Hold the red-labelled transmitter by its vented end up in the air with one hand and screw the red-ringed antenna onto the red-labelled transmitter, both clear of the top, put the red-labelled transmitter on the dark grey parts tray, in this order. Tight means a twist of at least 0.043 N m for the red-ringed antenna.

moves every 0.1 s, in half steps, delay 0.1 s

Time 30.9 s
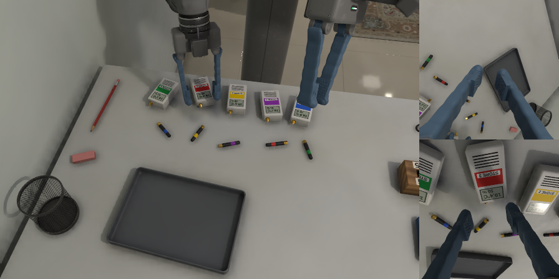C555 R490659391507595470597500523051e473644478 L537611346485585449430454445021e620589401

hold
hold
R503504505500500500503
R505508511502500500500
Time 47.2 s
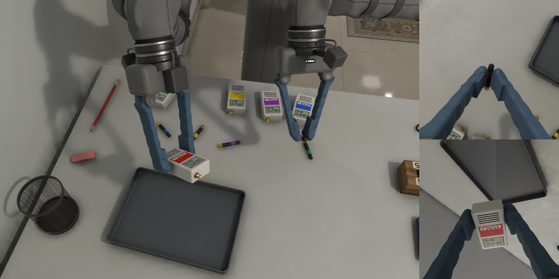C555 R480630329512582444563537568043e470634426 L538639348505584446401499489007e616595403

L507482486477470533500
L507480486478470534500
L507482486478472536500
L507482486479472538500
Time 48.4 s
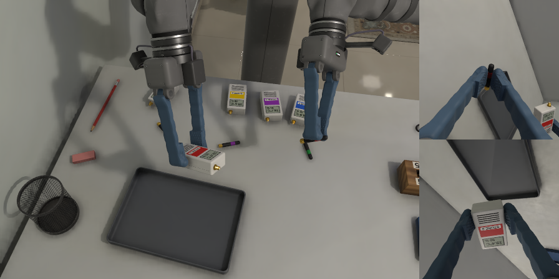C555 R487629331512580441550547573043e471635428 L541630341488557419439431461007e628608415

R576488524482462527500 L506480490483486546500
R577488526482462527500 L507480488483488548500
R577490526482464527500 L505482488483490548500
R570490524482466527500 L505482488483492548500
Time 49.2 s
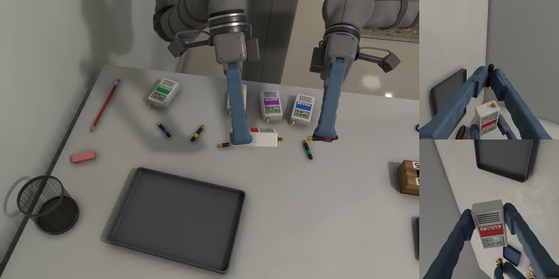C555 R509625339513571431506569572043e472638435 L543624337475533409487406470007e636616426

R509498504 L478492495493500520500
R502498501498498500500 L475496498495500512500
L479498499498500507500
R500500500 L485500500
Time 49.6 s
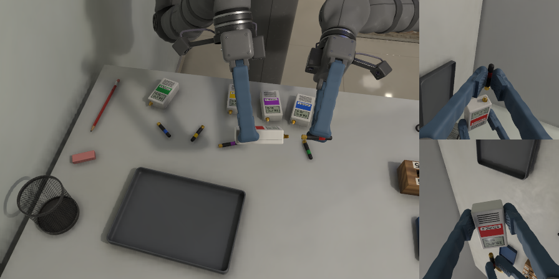C555 R511625339514571431502570572043e472638435 L540622336472526408498404473007e635618428

hold
hold
hold
L494498501500498498500
L490498502
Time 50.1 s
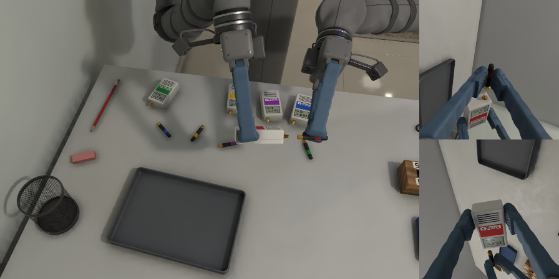C555 R511625339514570430502570571043e472638436 L538623336472526408499404473007e633619428

L484498504501496498500
L484498504
L486498503
L488500501500498498500
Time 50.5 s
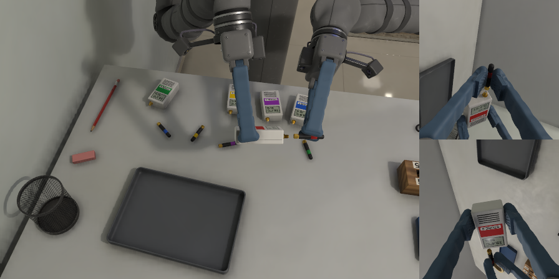C555 R511625339514570430502570571043e472638436 L536622337474526407498404473007e630620428

hold
hold
L500500500
hold
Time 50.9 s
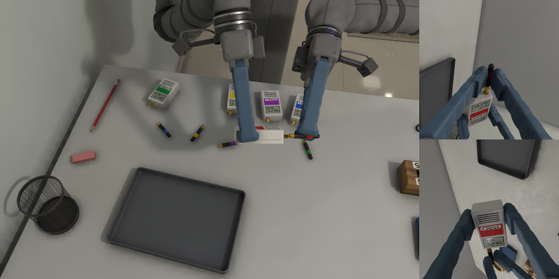C555 R511625339514570430502570571043e472638436 L535622337475527407498404473007e628621427

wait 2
L500500500500502500500
L498500500
L496500501
L494500500
L494500500
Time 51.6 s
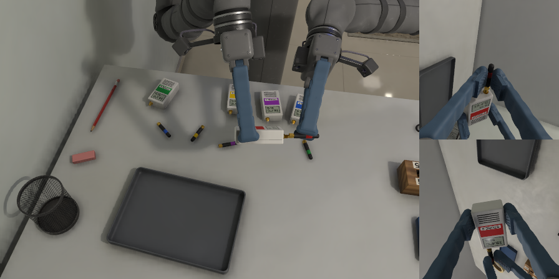C555 R511625339514570430502570571043e472638436 L535622337474526407498404473007e628621427

L494500500
hold
L494500501
hold
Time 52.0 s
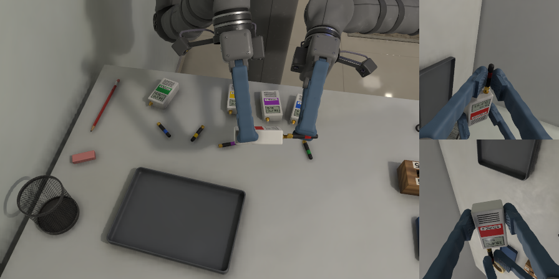C555 R510625339513570430502570571043e472638436 L534622337474526407497404473006e627621427

hold
L498500500
L500500500
L502500500
L504500499
L504500499
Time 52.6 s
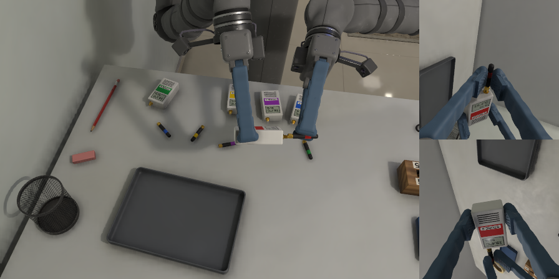C555 R511625339513570430502570571043e472638436 L534622337474526407498404473006e628621427

hold
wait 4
L500500498
L498500499
L494500500
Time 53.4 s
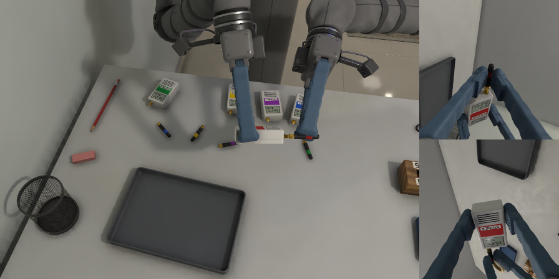C555 R511625339514570430502570571043e472638436 L535622337474526407498404473006e628621427

L492500500
hold
L494500500
hold
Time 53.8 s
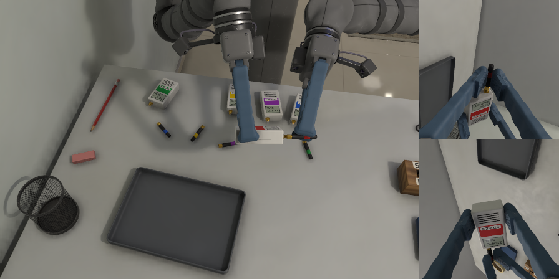C555 R511625339514570430502570571043e472638435 L534622337474527407498404473007e627621427

hold
hold
L498500500492500502500
L498500500484500500500
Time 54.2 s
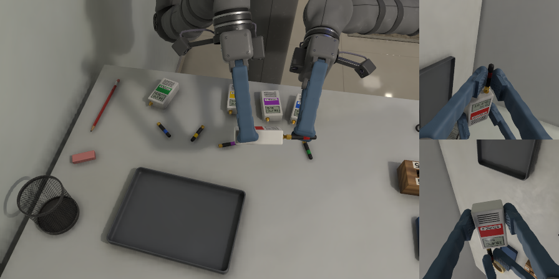C555 R511625339513570430503570571043e472638436 L534622336474526407497404473006e627621427

L500500500469500502500
L500500498461500502500
L500500498453500502500e503516522
L498500500452502500500
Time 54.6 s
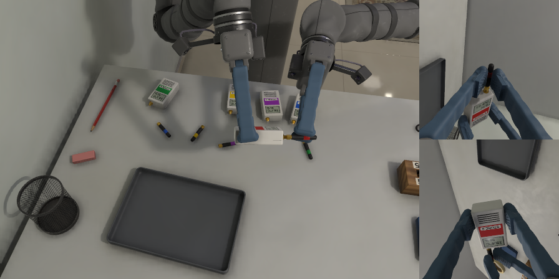C555 R511625339513571430502570571043e472638435 L534622336474514404498401486006e627623430

L498500500459502500500
L499500502467502500521
hold
L498498500489500499500
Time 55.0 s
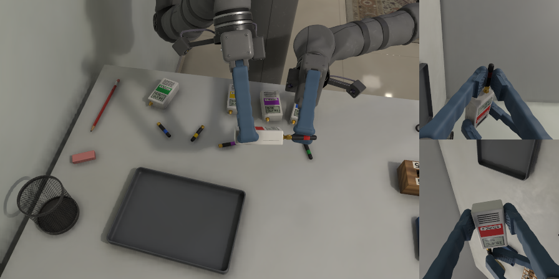C555 R511625339513571430502570571043e472638435 L534622337474488404499401512006e627625432

hold
hold
hold
L500500500500502500500
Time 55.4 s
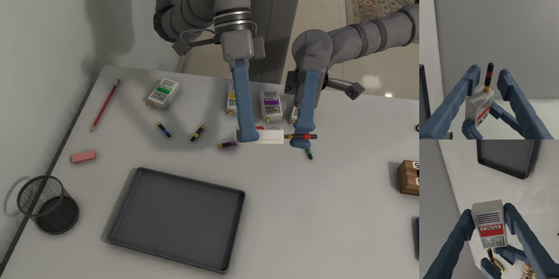C555 R511625339514570430502570571043e472638436 L533622337474486405498401515027e627625433

L500500500500508500500
L502502500501516498500
L502500500501528496500
L502500500500540494500
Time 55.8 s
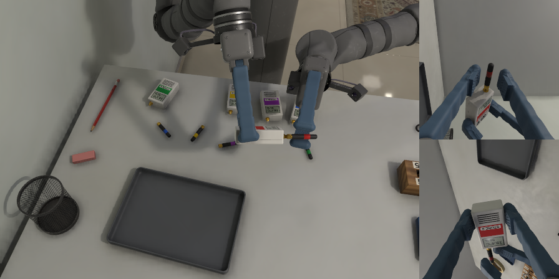C555 R511625339514570430502570571043e472638436 L533622337470486406499401515027e629624432

L502498500500548494500
L502500500500550494500
L502500500500548494500e567430473
L502502501500546494500
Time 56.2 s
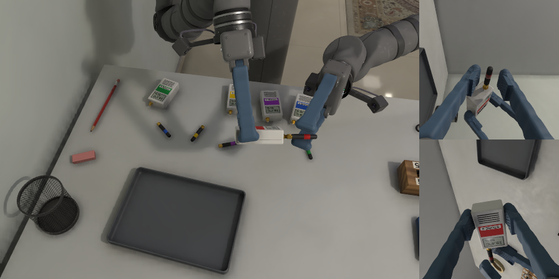C555 R511625339514570430502570571043e472638436 L533622336449487415499401515027e640615428

L502502501500542494500
L504502499502538493500
L502502500502532493500
L503500497500528494500
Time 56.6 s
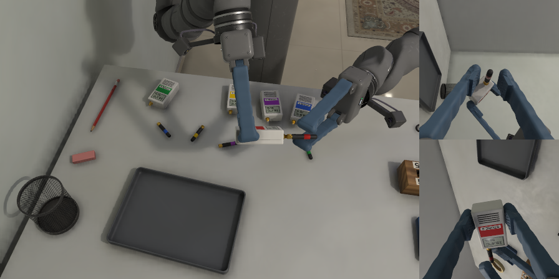C555 R511625339514570430502570571043e472638436 L534622337430489429500401516027e648606425

L500502502501526496500
L500500500501526496500
L500500500501526496500
L502500500501528496500
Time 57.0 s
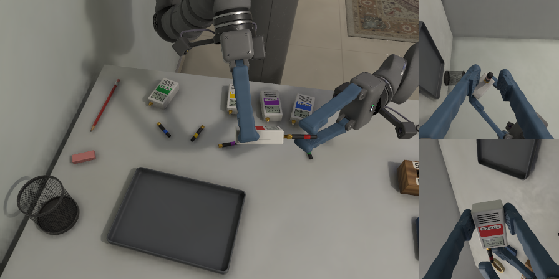C555 R511625339514570430502570571043e472638435 L534622336419491442500401515027e650598420

L502500500501530496500
L502500501501532496500
L500500502501536496500
L502500501500538494494
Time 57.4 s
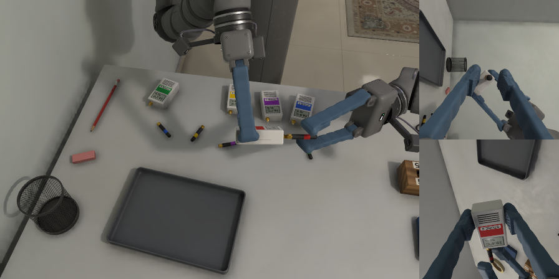C555 R511625339514570430502570571043e472638435 L534622336410493456500401515027e649586412

L500500500500542494500
L502500500502544493500
L502500500502546493500
L502500501502546491500
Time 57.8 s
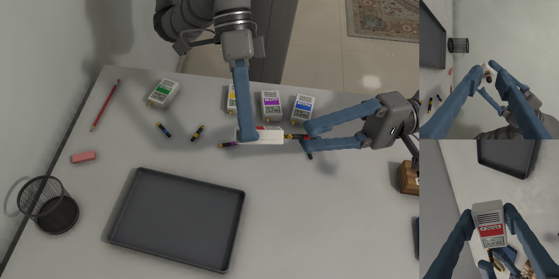C555 R511625339514570430502570571043e472638435 L535622336403496478501401515021e642577405

L502500501500540492500
L502500501502532493500
L500500502514520497500
L500500502524510498500
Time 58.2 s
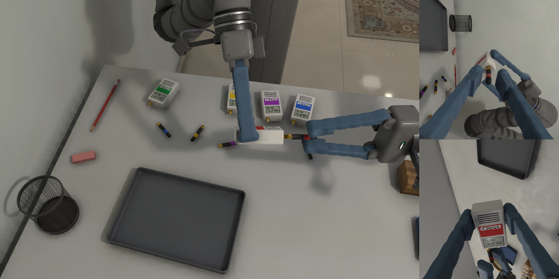C555 R511625339514570430502570571043e472638435 L535622337400500499500401514021e631575400

L500500502525504500500
hold
hold
hold
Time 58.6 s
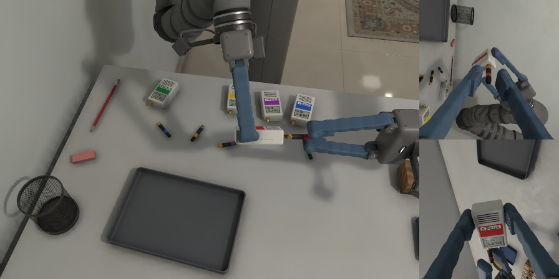C555 R511625339514570430502570571043e472638436 L535622337400501502499400503021e629575399

hold
L500502498
L500502498500500500479
hold
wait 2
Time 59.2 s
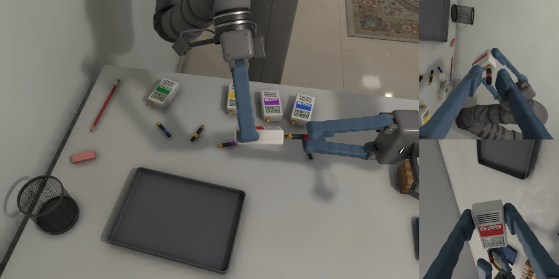C555 R511625339514570430502570571043e472638436 L535622337400500503500400502020e628576399

hold
hold
L500500500492500500500
L500500500457500501500
L500500500414500501500
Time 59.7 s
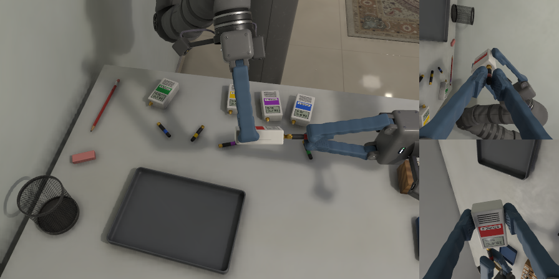C555 R511625339514570430502570571043e472638436 L535622337400500503500400503007e628576399

L500502502379500502500
L500502502365500503500
L500502502360500502500
L500500500358500503500
